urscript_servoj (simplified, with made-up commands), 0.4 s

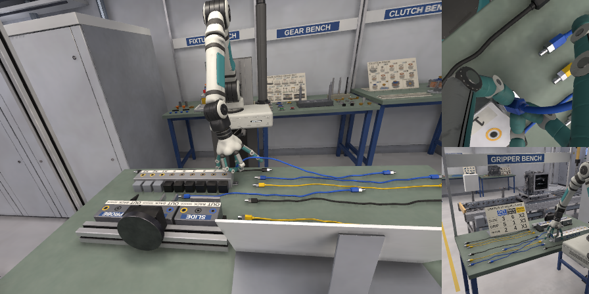R joints 4 19 131 27 33 -23, 452 39 54, 1 24 -97, 100 -6 0, 12, tips 0 -16 133, 95 -31 143, 8 11 132, -5 12 132, -89 -29 145. Torso joints 659. Base. Camera 1152 87 473, -90 -14 -41, -10 99 -11
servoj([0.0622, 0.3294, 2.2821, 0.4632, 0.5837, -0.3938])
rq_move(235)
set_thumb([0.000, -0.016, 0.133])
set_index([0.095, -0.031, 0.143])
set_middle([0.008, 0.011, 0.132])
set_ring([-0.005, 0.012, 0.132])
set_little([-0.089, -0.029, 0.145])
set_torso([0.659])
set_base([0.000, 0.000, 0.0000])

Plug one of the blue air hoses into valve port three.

servoj([0.0727, 0.3246, 2.2795, 0.4479, 0.5888, -0.3939])
rq_move(255)
set_thumb([0.000, -0.005, 0.124])
set_index([0.094, -0.031, 0.143])
set_middle([0.004, 0.005, 0.125])
set_ring([-0.005, 0.001, 0.126])
set_base([0.000, 0.000, -0.0001])
